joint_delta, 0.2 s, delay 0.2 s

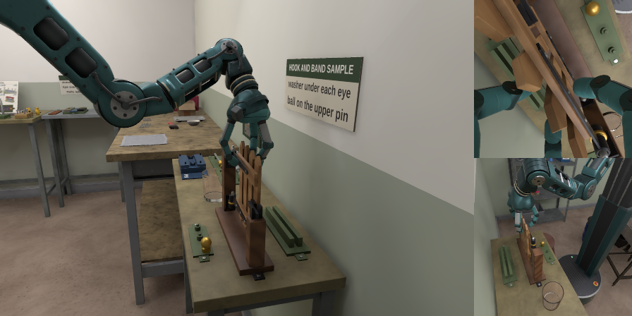R joints -9 32 86 -42 -104 -117, 558 3 1061, 0 -2 -100, -36 93 -2, 46, tips 0 -31 152, 27 16 152, -27 16 152. Torso joints 836. Camera 264 -640 1277, 36 89 -29, 93 -38 1

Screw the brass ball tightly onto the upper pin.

R502508602494430410499t500501500i500499500m501500500
